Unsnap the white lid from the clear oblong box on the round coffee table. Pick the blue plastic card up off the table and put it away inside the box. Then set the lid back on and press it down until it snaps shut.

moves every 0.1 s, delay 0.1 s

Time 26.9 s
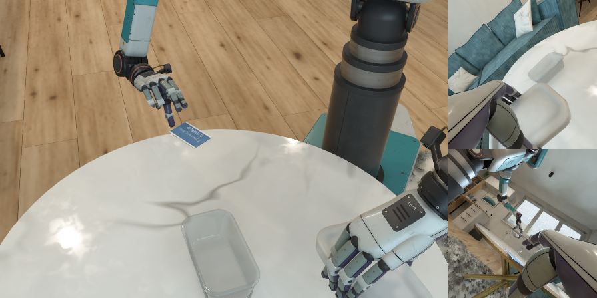C540 R471660475542562434533421448093t517491623i524604619m506605622r491532581l481533573e464579522 L547628344500600500597500524093t514510622i521400620m504404623r487405619l472407602e644567370

R501503496t499509499i500491503m500490501
R503502494t499510499i500492502m500489500
R504502493t500510500i500494501m500489500
R503503493t500511500i500493501m500489500
R503503493t500510500i500492501m500489500
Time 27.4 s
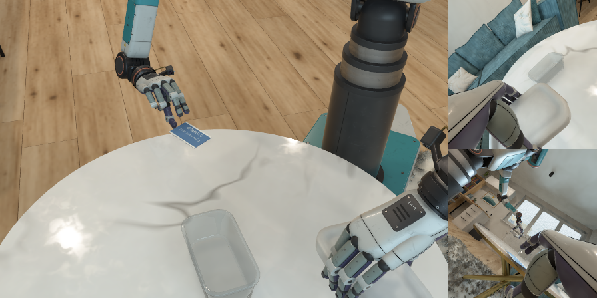C540 R472660473542562434533421448071t515505622i524592622m506590623r491531579l482532571e464579522 L547628344500600500597500524093t514510622i521400620m504404623r487405619l472407602e644567370

R503502493t500508500i500490501m500489500
R503502493t500506500i500489500m500490500
R504502493t500505500i500489500m500495500
R504503494t500505500i500496500m500497500
R503503494t500505500i500496500
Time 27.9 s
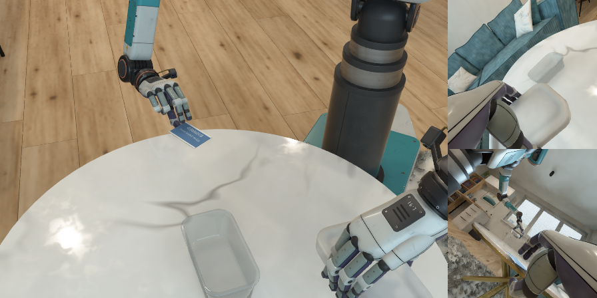C540 R475660469542562434533421448044t515517622i524576623m506576623r491531579l482532571e463578522 L547628344500600500597500524093t514510622i521400620m504404623r487405619l472407602e644567370

R503503493t500499500m500496500r500500499e494489503 L500502498
R504502492t500496500i500499500m500499500 L502502498
R503502493t500499500i500499500 L500503498
R501502496i500501500 L497502498
R500503498500500500500t500508499i500497500m500497499r500499498l501500499
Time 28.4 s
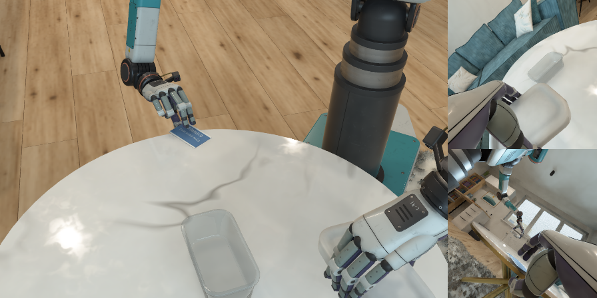C540 R477660465542562434533421448042t515517622i524574623m506574623r491531578l482532571e462578521 L548629344500600500597500524093t514510622i521400620m504404623r487405619l472407602e645567371

R499503499t500502500i500499500m500501500r500500499l500501500 L498502498
Rt500503500i500496500m500498500 L499502498
Rt500504500i500495500m500496500
Rl501500501
Rt500504500i500495500m500496500 L501502498
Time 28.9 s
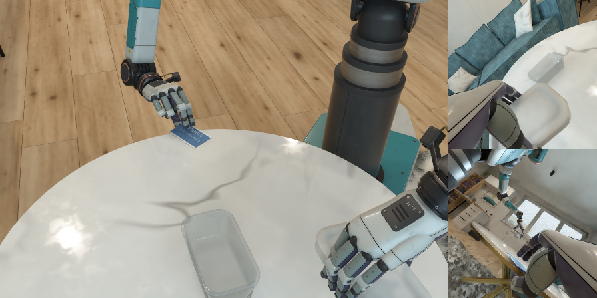C540 R477660465542562434533421448032t515523622i524569623m506570623r491532578l481533570e462578521 L547628344500600500597500524093t514510622i521400620m504404623r487405619l472407602e644567370

Rt500504500i500495500m500496500
Rt500504500i500495500m500496500
Rt500504500i500495499m500496500
Rt500504500i500495499m500496500
Rt499504500m500496500
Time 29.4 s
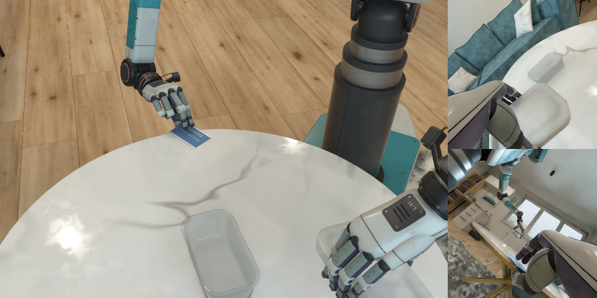C540 R477660465542562434533421448019t516529622i524562623m506564623r491532578l482532570e462578521 L547628344500600500597500524093t514510622i521400620m504404623r487405619l472407602e644567370

Rt499504500i500499500m500496500
Rt500504500m500496500
Rt500504500m500496500
Rt500504500i500499500m500496500
Rt500504500m500496500
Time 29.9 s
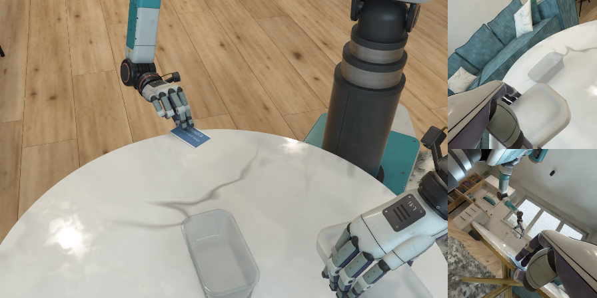C540 R477660465542562434533421448009t515535622i524560622m506558623r491532578l482532570e462578521 L547628344500600500597500524093t514510622i521400620m504404623r487405619l472407602e644567370

Rt500504500m500496500 Lt500466501i499515503
Rt500499500i500496499m500501500
Rt500499500i500496499m500501500
Ri500496499
Ri500497499
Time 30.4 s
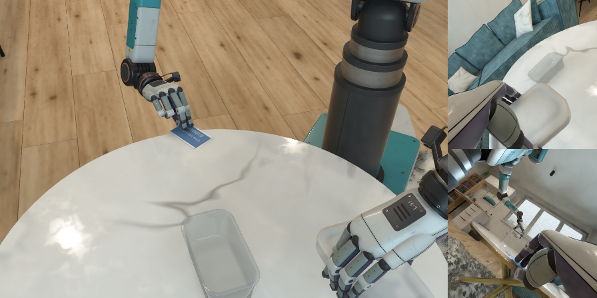C540 R477660465542562434533421448006t515535622i524556621m506557623r491532578l482532570e462578521 L547628344500600500597500524093t515510622i520400620m504404623r487405619l472407602e644567370

Ri500497499
Rt500505498i499500500m500497499
Rt501511496i499498500m500495498r500499497l501500498 Lt498465501i500515503
Rt502516494i499495499m499492497r500499496l502499496
Ri499493498m499492496r500499496
Rr500499496l502499496
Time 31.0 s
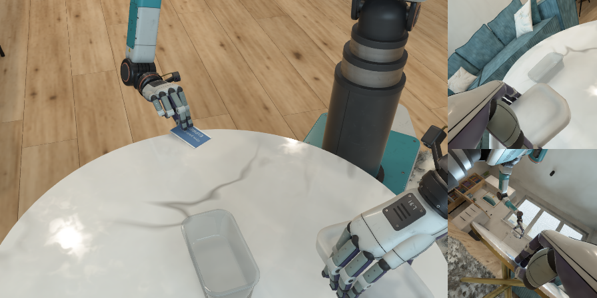C540 R477660465542562434533421448001t515539621i523554621m506556623r491531576l482532568e463579520 L547628344500600500597500524093t515510622i521400620m504404623r487405619l472407602e644567370

Rr500499496l501499496
Rr500499496l501499496
Rt501512495r500499496l501500496
Rr500499496l501500496 Lt497465501r501510501
R499500500r500499496
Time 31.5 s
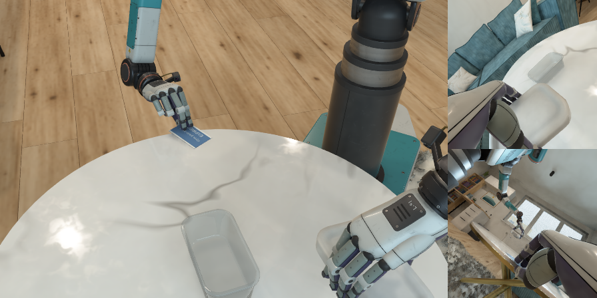C540 R477660465543561433533421448000t515539621i524553621m506555622r492529570l483530561e463579520 L547628344500600500597500524093t515510622i521400620m504404623r487405619l472407602e644567370

R499494500r500499496l501500497
R499486499r500500496
R499477498
R501472490501501500500
R504469478502503501500t501511496i499495498r500500497l500501500
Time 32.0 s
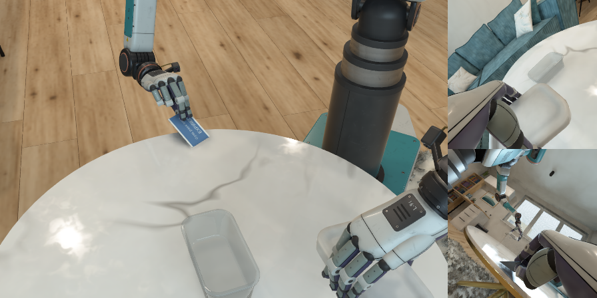C540 R477651464542562434533422447000t515541620i523552620m506554622r492529566l484530557e460572523 L547628344500600500597500524093t514510621i521400620m504404623r488405619l472407602e644567370

R507469468502504501500
R509466465502505501500
R509468461503505501500
R509470459504505501500t501509497i498493498 L499503498
R509471459503506501500
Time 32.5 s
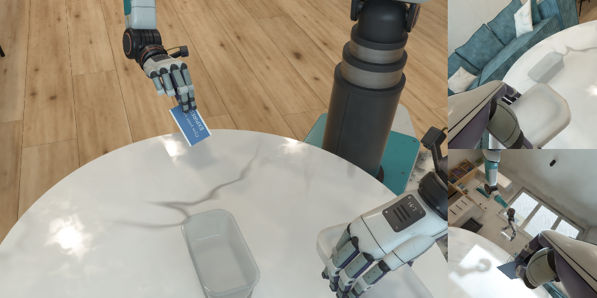C540 R482633445535567434530425440000t515542620i524553621m506554622r492529564l483531556e454555526 L547629344500600500597500524093t514510621i521400620m504404623r488405619l472407602e644567370

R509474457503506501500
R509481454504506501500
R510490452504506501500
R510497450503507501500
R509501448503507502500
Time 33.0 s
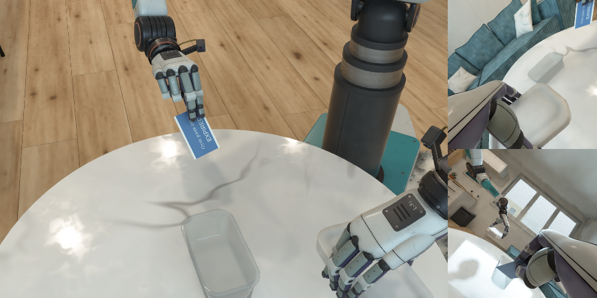C540 R487622420526572435524431432000t515541621i523552620m506554622r492529564l483531556e453554523 L547628344500600500597500524093t514510621i521400620m504404623r488405619l472407602e644567370

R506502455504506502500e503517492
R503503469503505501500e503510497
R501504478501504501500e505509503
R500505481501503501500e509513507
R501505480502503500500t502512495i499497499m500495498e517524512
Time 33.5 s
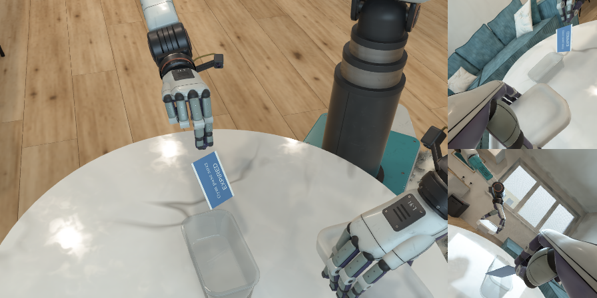C540 R492622402518576437519435426000t514543620i523550620m506551621r492529564l483531556e455568516 L547628344500600500597500524093t514510621i521400620m504404623r488405619l472407602e644567370

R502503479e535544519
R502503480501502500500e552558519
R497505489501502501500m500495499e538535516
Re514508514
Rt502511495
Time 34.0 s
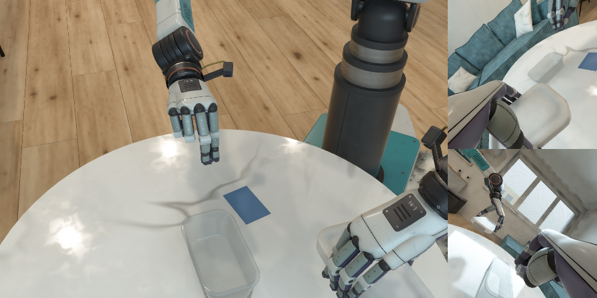C540 R494622393515578439517437424000t515543620i523551620m506551621r492529564l483531556e471591517 L547628344500600500597500524093t514510621i521400620m504404623r488405619l472407602e644567370

Rt502511496r500500498
R498503500t501504499i500499500m500499500r500500497l500500498
R501507505503499500500t500495502i502508502m500507502r500500499l500500501
R505513511507498500500t499473505i503525504m501530505r500500503l500500506
R508519517512498499500t500456503i502543501m501547502r499501509l500500510 Li500513503m502514501
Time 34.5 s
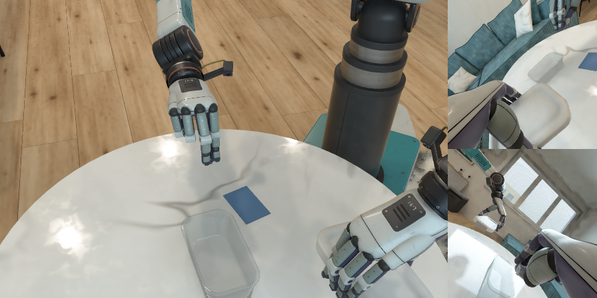C540 R495623395516580442518440422000t515540622i524555621m506555623r492528564l483531556e472592518 L547628344500600500597500524093t514510621i521400620m504404623r488405619l472407602e644567370

R511525523516497499500t501455499i500541497m500539499l500501513
R513528526518496500500t501470497i498527496m499527496r500501505
R513529527518496500500i498513496m499512497r500501503
R514529527518496499500t500496498r500501503
R514529527518496500500t500499499r499501503l500501502 L499502499
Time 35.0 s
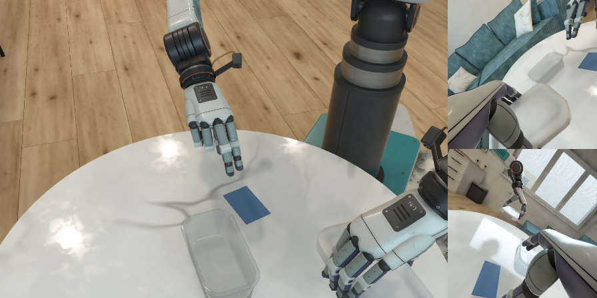C540 R502637410519593469523466409093t515490623i524603619m506604623r492530575l482531569e476593523 L547628344500600500597500524093t514510621i521401620m505404624r488405619l472407602e644567370

R513529526518497500500
R513529526518497500500
R512526523516497500500
R509520517513497500500
R505513510508498499500
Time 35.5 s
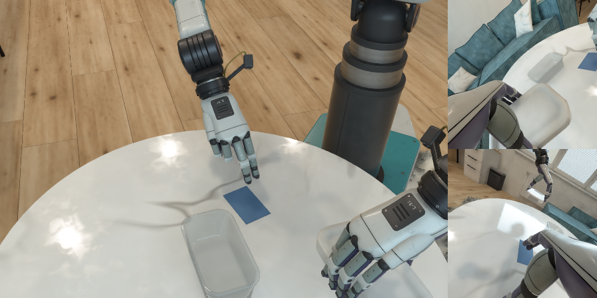C540 R509651425520598501528495404093t515490622i524604619m506605623r491531578l481532570e478594523 L547628345500600500597500524093t514510621i521401620m505404624r488405619l472407602e644567370

hold
Lt499465501m500515500
R499502499
hold
Rt509505502i501504499m500501500
Rt539529500i501515493m500510498r499504509l500501502
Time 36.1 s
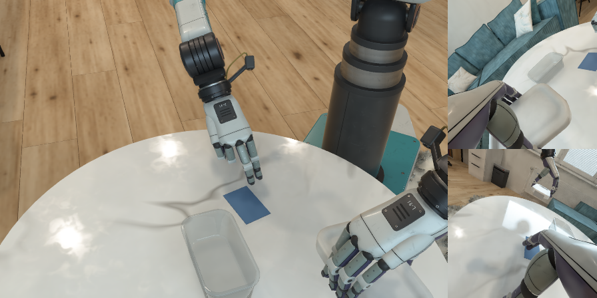C540 R510653427520598506530499404093t515490622i524604619m506605623r491531578l481532570e478594523 L547628345500600500597500524093t514510621i521401620m504404624r488405619l472407602e644567370

Rt557558486i502523487m499524492r496531535l496511519
Rt547581466i502527480m498532485r493580534l485544532
Rt507585454i502522480m498533477r493593511l476571517
Rt482560464r496577482l484573492
Ri501506493r499534482l495543484
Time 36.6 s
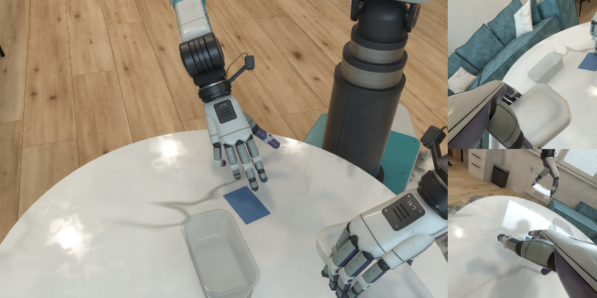C540 R510653427520598506530499404049t580573592i526635599m505639608r484602617l464572603e478594523 L547628345500600500597500524093t514510621i521401620m504404624r488405619l472407602e644567370

Rt488510495i500503497m500503496l499518486
Rr499505494l501507492
R499508499t498501500r499505494
R499515499 Lt500465501i499513503r500511501
R500521499r500502498
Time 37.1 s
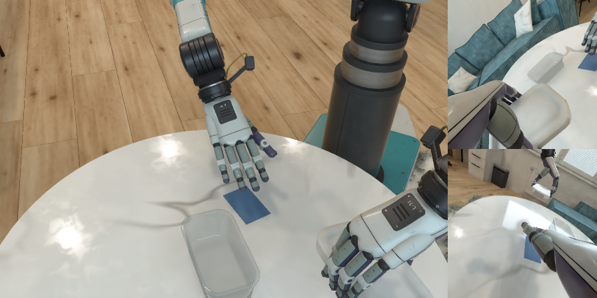C540 R510654427520598506530499404027t557603574i527641591m504649597r482640595l460620582e478594523 L547628345500600500597500524093t514510621i521401620m504404624r488405619l472407602e644567370

R499525499500501501500
R499524499
R499518499e506500509
R499512499e505499510
R499510500501500500500
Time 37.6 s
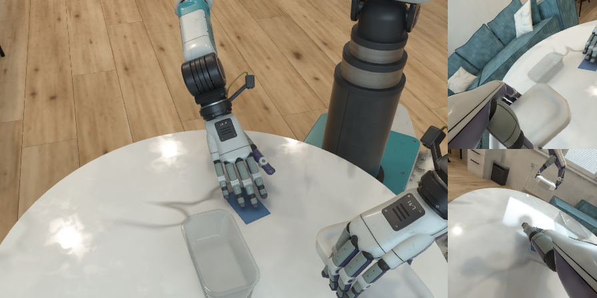C540 R510664427520598505529500404026t556604575i527641591m504649597r482642593l460620581e481598521 L547628345500600500597500524093t516510621i521401620m504404624r487406620l472407602e644567370

R499508500m500499501
Rm499499502
Rm499499502
Rr499498503 Lt497465501m501514500r500510501
Rm499498503r499497503
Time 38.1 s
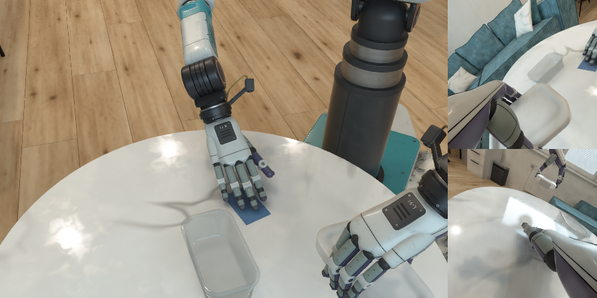C540 R510665427520598504529498404027t556604575i527641591m505652595r483643590l460620581e482599521 L547628345500600500597500524093t516510621i521401620m504404624r487406620l472407602e644567370

R495505505
R489505513m498498502r498497503
R481505522
R475505529
R471505533
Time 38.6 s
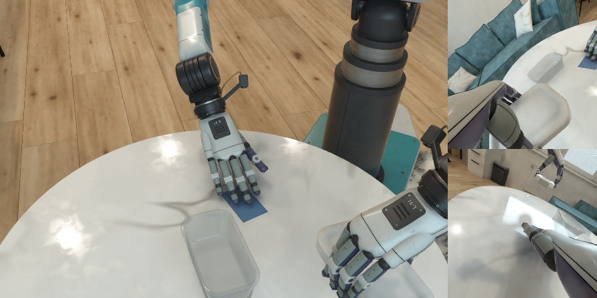C540 R506665432520598504529498404028t556604575i527641591m504652594r482643590l460620581e479594525 L547628345500600500597500524093t515510621i521401620m504404624r487406620l472407602e644567370

R470505534
R471505534m499498503
R471505533r499497504
R470506533e484454521
R469506534m499497503r499496504e488457520
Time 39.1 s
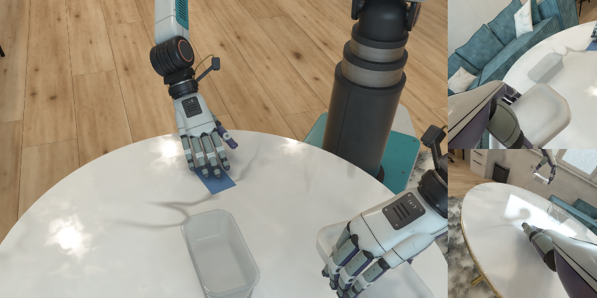C540 R491665450520598504529498404027t556604575i527641591m504651595r482643591l460620581e469578534 L547628345500600500597500524093t515510621i521401620m504404624r487406620l472407602e644568370

R469506534r500496505 Lt496465501i500512503r501510501
R470507533m500497503
R470507533m500495505
R470506533m499496505r499495506
R474506529m499495505
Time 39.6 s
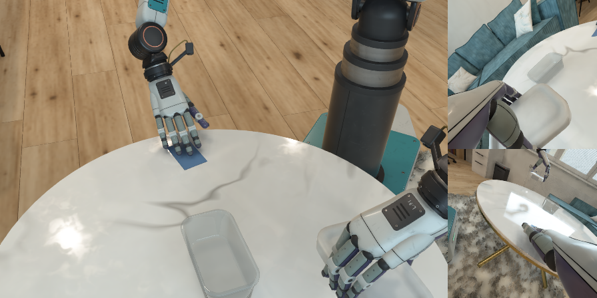C540 R476665468520598504529498404027t556604575i527641591m505651595r483643591l460620581e469568541 L547628345500600500597500524093t514510621i521401620m504404624r487405620l472407602e644567370

R480507524m499497504r498495506
R487507515m499496504r498495506
R494506507m498497503r498494506
Rm498496504
R499507501m498498503r498494506
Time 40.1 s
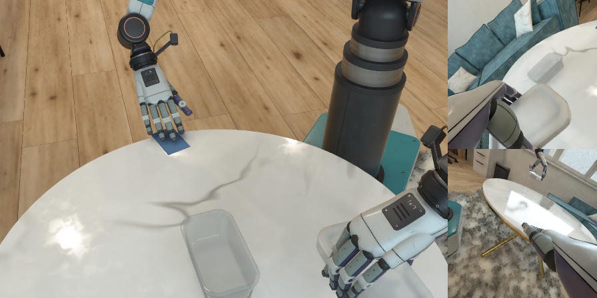C540 R467665477520598504529498404027t556604575i527641591m505650596r483642592l460620581e471566545 L547628345500600500597500524093t514510621i521401620m504404624r487405620l472407602e644567370

Rr499494507
R499507501m499498503r499495506
R499507503m499495506r499494507 Lt499465501
R498507506
R497507507
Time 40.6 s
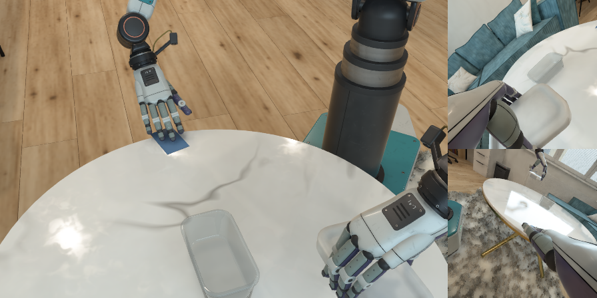C540 R467665478519598504529498404027t556604575i527641591m504650596r482642592l460620581e472566545 L547628345500600500597500524093t514510621i521401620m504404624r487405620l472407602e644567370

R497507507
hold
hold
hold
R502505498
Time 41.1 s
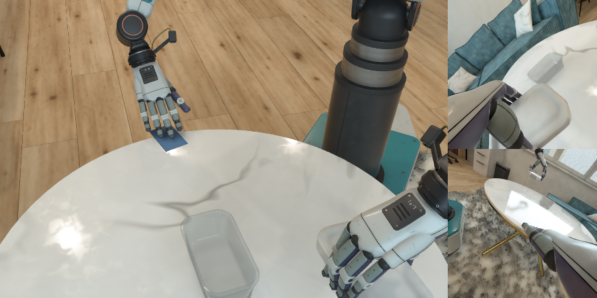C540 R466665480519598504529498404026t556604575i527641591m504650597r482641593l460620581e472566546 L547628345500600500597500524093t514510621i521401620m504404624r487405620l472407602e644567370

R503501495
R504496493502500499500r499496505
R503492493
R500494494498499499500m500502498r500501499
R499496499493499499500m501504496r501504495
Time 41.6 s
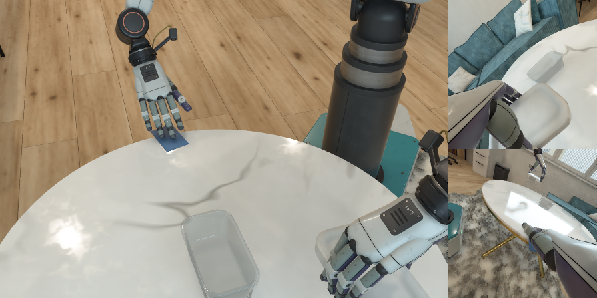C540 R467661477520598505529499404024t556604575i527641591m503645602r481637598l460620581e470562546 L546630344500600501597500524093t514510621i521401620m504404624r487405620l472407602e644567370

R497501501488499497500m501504496r501505494 Lt500465501
R494503499485498496500r501502498e530518517
R495503498484498497500m500501499r501501498
R495503498484498497500m500501499
R495504498483497496500 L500502497
